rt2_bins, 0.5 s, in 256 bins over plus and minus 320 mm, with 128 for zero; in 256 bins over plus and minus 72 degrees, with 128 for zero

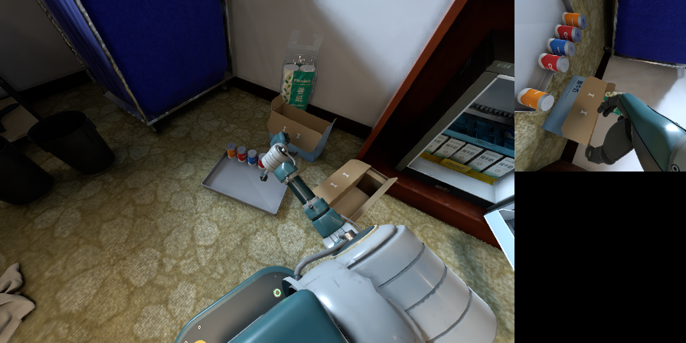R 526 -462 265, 0 -85 -53, 100 -1 0, 67, tips 15 6 124, 23 88 126, 6 88 125, -10 41 66, -22 39 60. Base. Head -32 52. Camera 115 -42 829, 52 -32 -79, -53 -85 0

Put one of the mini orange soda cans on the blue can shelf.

0 139 116 100 132 129 111 76 128 128 128 128 128 128 128 128 128 128 128 128 128 128 128 128 128 128 128 128
